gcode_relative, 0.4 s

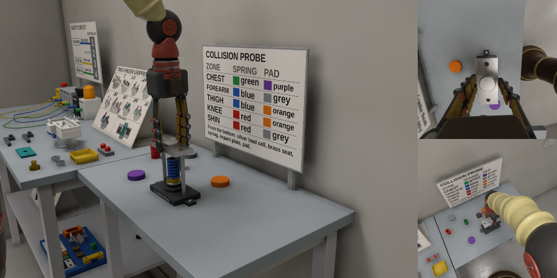R 590 117 147, 1 1 -100, -93 -37 -1, 53. Camera 467 -797 422, 23 93 -28, 97 -24 -3

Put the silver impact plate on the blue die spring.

G91 G1 X2.1 Y0.1 Z-9.2 A0.0 B0.0 C0.0 S43.7
